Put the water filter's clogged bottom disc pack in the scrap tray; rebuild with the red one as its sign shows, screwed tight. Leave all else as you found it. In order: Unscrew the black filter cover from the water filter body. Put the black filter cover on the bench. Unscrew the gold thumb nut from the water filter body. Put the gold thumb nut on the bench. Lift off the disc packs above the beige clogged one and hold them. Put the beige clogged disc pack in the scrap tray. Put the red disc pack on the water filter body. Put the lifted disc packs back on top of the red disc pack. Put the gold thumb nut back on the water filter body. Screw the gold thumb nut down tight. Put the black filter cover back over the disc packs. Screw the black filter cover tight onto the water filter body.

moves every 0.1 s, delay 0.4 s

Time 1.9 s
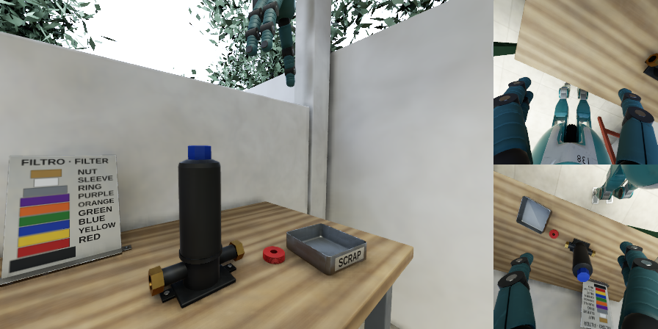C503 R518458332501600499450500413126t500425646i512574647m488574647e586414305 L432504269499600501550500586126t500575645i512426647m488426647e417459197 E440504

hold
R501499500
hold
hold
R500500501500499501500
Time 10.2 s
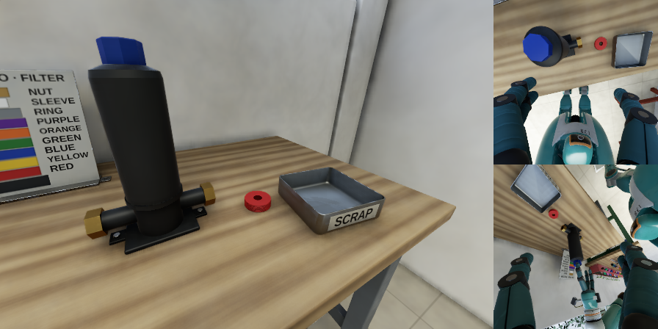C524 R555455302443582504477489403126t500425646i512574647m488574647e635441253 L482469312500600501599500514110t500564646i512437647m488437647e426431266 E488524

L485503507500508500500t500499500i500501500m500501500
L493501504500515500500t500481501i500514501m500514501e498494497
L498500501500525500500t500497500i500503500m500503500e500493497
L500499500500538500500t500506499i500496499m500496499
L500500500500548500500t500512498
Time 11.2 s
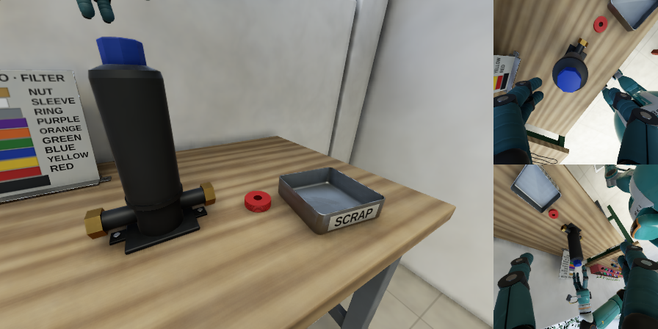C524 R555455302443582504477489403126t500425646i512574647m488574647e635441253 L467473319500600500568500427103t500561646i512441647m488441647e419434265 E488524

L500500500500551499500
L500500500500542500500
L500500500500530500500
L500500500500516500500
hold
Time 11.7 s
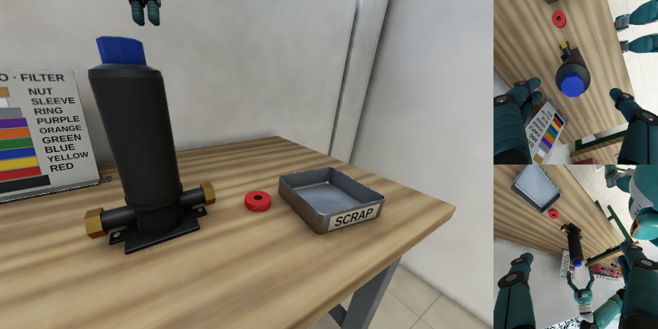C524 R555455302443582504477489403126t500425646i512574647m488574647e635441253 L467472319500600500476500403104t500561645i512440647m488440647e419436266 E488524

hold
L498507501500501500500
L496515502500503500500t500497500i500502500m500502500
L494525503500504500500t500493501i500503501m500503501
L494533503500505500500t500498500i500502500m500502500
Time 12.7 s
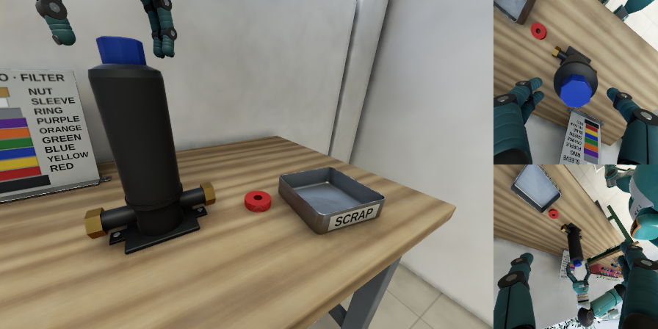C524 R555455302443582504477489403126t500425646i512574647m488574647e635441254 L464486321500600500442500419097t500557646i512443647m488443647e415444267 E488524

L500508501t500495500i500505499m500506499
Lt500477498i500520499m500520499
Lt500462494i500531497m500531497
Lt500497500i500500499m500501500
Lt500484498i500511499m500512499
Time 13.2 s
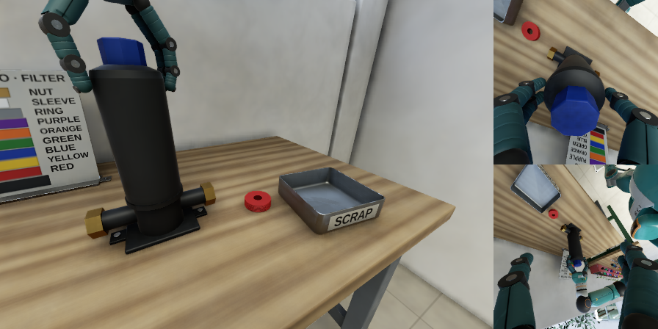C524 R555455302443582504477489403126t500425646i512574647m488574647e635441254 L464495321499600500439500421091t500554646i512447647m488446647e414448267 E488524

Lt500470495i500522498m500522498
Lt500464492i500527496m500528496
Lt500462492i500529496m500530496
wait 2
L501498500500497500500
L501498500500493500500
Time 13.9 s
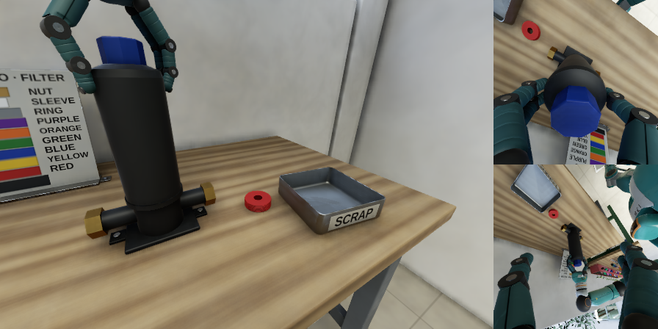C524 R555455302443582504477489403126t500425646i512574647m488574647e635441253 L464495320500600500439500420078t500548646i512453647m488452647e413448267 E488524

L501498500500490500500
L501498500500487500500
L501498500500485500500
L501498500500483500500
L501498500500481500500
L501498500500480500500
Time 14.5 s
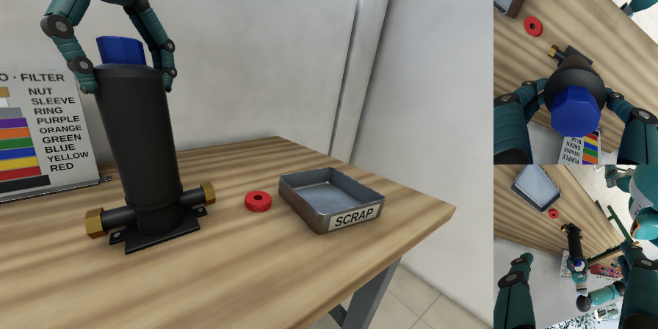C524 R555455302443582504477489403126t500425646i512574647m488574647e635441253 L464495320500600500451500413077t500548646i512453647m488452647e414448267 E488524

L501498500500477500500
L501498500500473500500
L501497500500466500500
L501497500500459500500
L500497500500453501500
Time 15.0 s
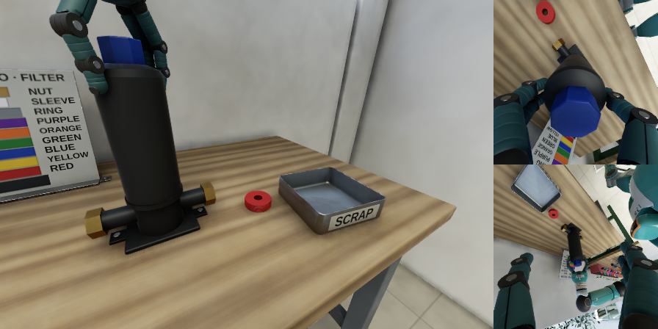C524 R555455302443582504477489403126t500425646i512574647m488574647e635441253 L464495321500600500485500401077t500548646i512453647m488452647e414447267 E488524

L500497500500448501500e502491498
L500497500500446500500
L500497499500446500500
L500497499500446501500
L500497499500445501500
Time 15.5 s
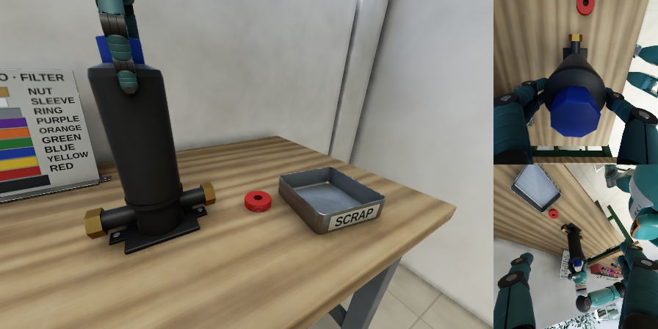C524 R555455302443582504477489403126t500425646i512574647m488574647e635441253 L464495321500600500561500421077t500547646i512453647m488452647e414445266 E488524

L500497499500445501500
L500497499500446501500
L501497499500446501500e502490498
L501497499500446501500
L501497498500446501500
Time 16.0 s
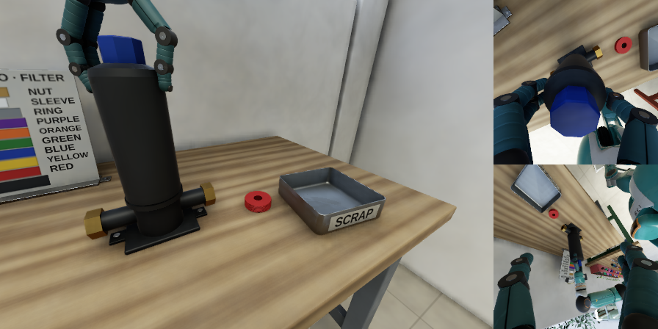C524 R555455302443582504477489403126t500425646i512574647m488574647e635442253 L464495321500600500599500512077t500547646i512453647m488452647e414442266 E488524

L501497498499446501500
L501497499499446501500
L501497499499446501500
L501497499499446501500
L501497499499446501500e505488497
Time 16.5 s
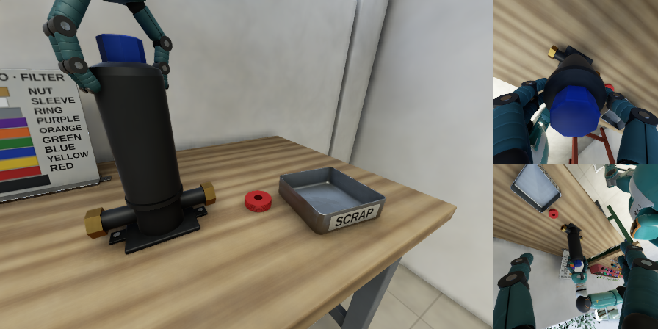C524 R555455302443582504477489403126t500425646i512574647m488574647e635441253 L464494321501600500540499592077t500547645i512453647m488452647e415438265 E488524

L501497499499445500500
L501497499500445500500
L501497499500446500500
L501497500499446500500
L501497500499445500500
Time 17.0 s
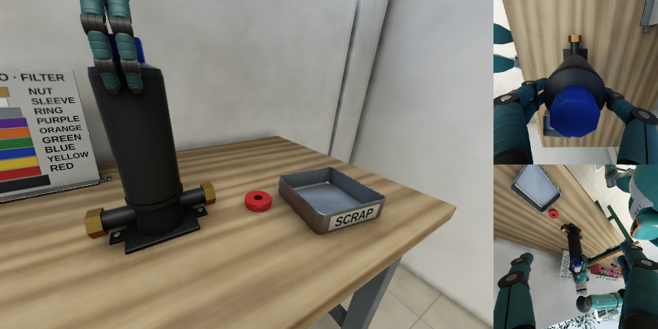C524 R555455302443582504477489403126t500425646i512574647m488574647e635441253 L464494321500600500442500581077t500547645i512453647m488452647e416433263 E488524

L501497500500446500500
L501497500500446500500
L501497500500448500500
L500497500501460500500e505489497
L500498500500474500500e509485496
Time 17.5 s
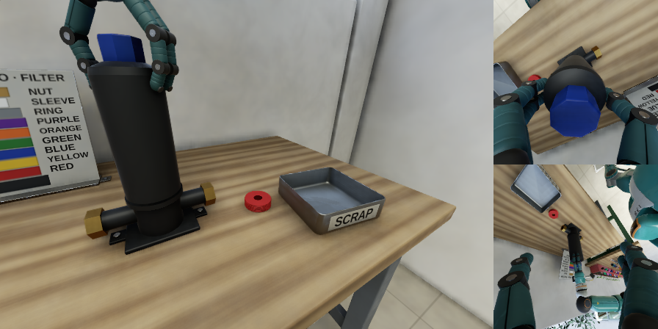C524 R555455302443582504477489403126t500425646i512574647m488574647e635441253 L464494320500600500400500491077t500547645i512453647m488452647e418429262 E488524

L500498500500481500500e519474493
L500497500500488500500e519476493
hold
hold
hold
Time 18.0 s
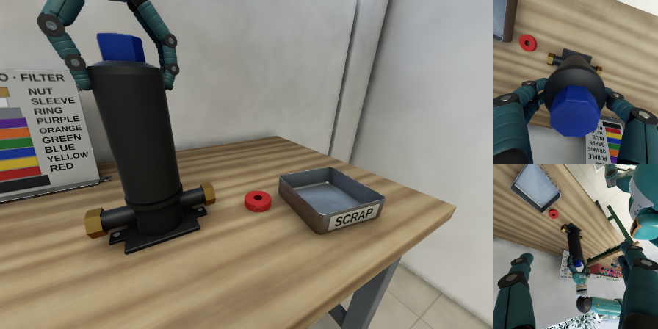C524 R555455302443582504477489403126t500425646i512574647m488574647e635441254 L464494320500600500428500431077t500547645i512453647m488452647e423421260 E488524

Lt500468494i500525497m500526497
L499497500501501501500t500487499i500511500m500511500
L499497500501502501500t500501500i500499500m500499500
L499497500500502500500t500502500i500498500m500498500
Lt500503500i500497500m500497500
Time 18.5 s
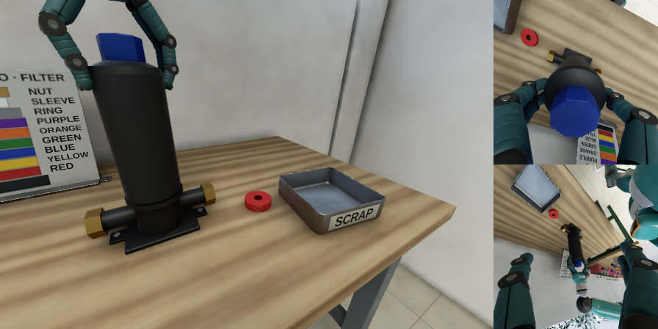C524 R555455302443582504477489403126t500425646i512574647m488574647e635441253 L464494320500600500430500428078t500547645i512453647m488452647e425419259 E488524

L500500500499504500500t500503500i500497500m500496500
L500501500499514500500t500509500i500492500m500492500
L500501500500526500500t500507500i500494500m500495500
L500500499500539500500
L500501499500548500500t500501500
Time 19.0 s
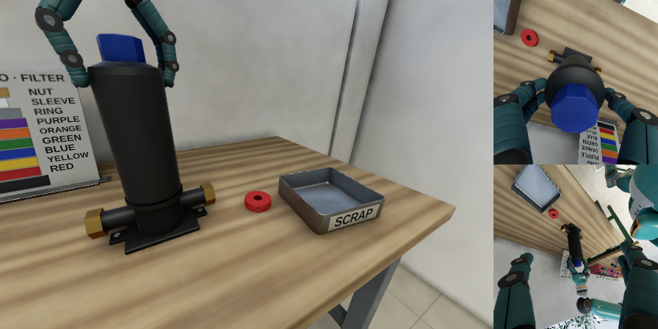C524 R555455302443582504477489403126t500425646i512574647m488574647e635442254 L464493321500600500427500431085t500551645i512449647m488448647e425419259 E488524

L500500500500552499500
L500500500500553500500
L500500500500554500500
L501500500500554500500
L500500500500553500500e497507503
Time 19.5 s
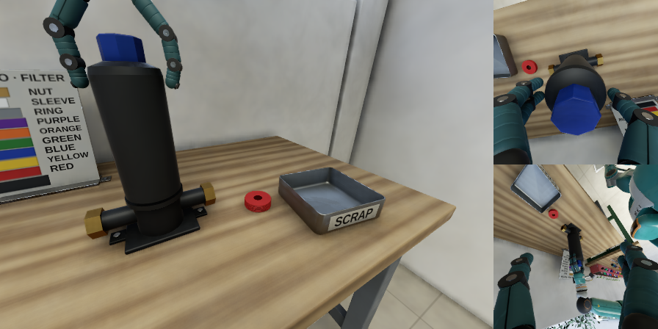C524 R555455302443582504477489403126t500425646i512574647m488574647e635442254 L464494320500600500400500500097t500558646i512444647m488444647e421423261 E488524

L500499500499553499500
L500499500499553499500
L500500500500553500500
L500500500500554500500
L501500500500554499500
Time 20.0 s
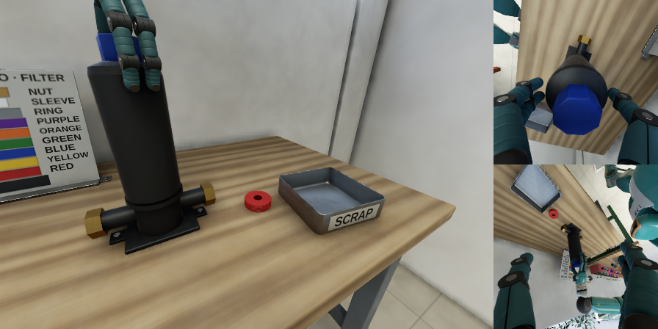C524 R555455302443582504477489403126t500425646i512574647m488574647e635441254 L464493320500600500448500585097t500558646i512444647m488444647e418428262 E488524

L500500500500553499500e497505501
L500500500500553500500
L500499500500553500500
L501500500500553499500
L500500500500554499500
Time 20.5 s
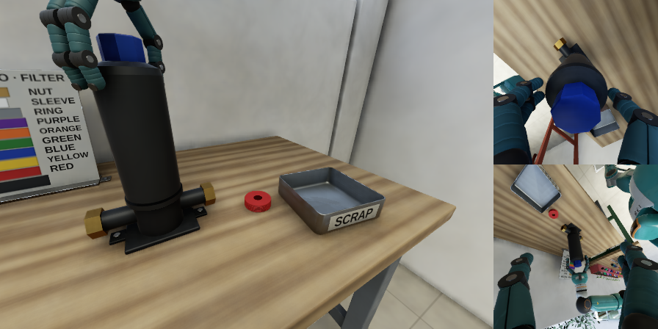C524 R555455302443582504477489403126t500425646i512574647m488574647e635441254 L464494321500600500545500589097t500558646i512444647m488444647e416433264 E488524

L500500500500554500500
L500500500500553500500
L500500500500553499500e499504501
L500500500500554499500
L500500500500553500500
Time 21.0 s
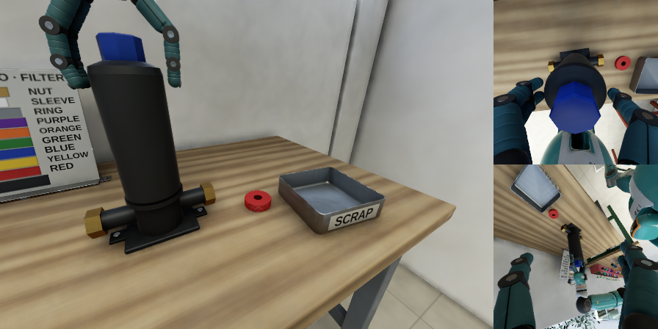C524 R555455302443582504477489403126t500425646i512574647m488574647e635441254 L464493321500600500600500508097t500558646i512444647m488444647e415438265 E488524

L501500500500553500500
L500500500500554499500
L500500500499554499500
L500500500500553500500
L501500500500553500500e500502501
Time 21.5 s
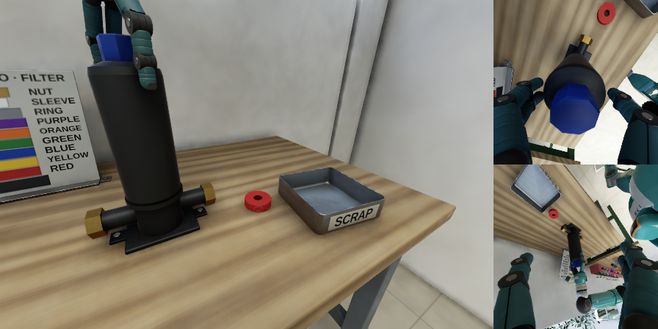C524 R555455302443582504477489403126t500425646i512574647m488574647e635442254 L464493321500600500560500420097t500558646i512444647m488444647e414441266 E488524

L501500500500552500500t500495500i500503500m500502500
L500499500500542500500t500494500m500503500
L500499500500530500500i500504500
L500500500500517500500i500504500m500503500
L500501500500507500500i500504500m500504500
